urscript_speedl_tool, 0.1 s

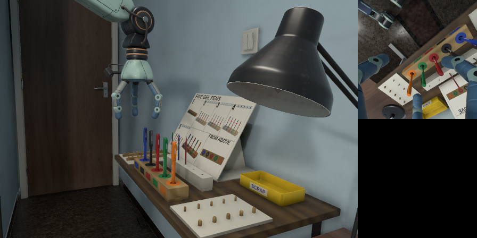R -118 88 769, 0 100 -1, 71 1 71, 94, tips 0 -60 146, 45 26 147, -45 26 147. Base. Camera 309, 0 13 99, 100 -2 0

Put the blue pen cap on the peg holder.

speedl(in_tool([0.151, 0.093, 0.018, 0.03, 0.07, 2.10]), a=5)
rq_move(120)
set_thumb([0.000, 0.022, 0.000])
set_index([-0.033, -0.018, 0.000])
set_middle([0.033, -0.018, 0.000])
set_base([0.000, 0.000, 0.00])
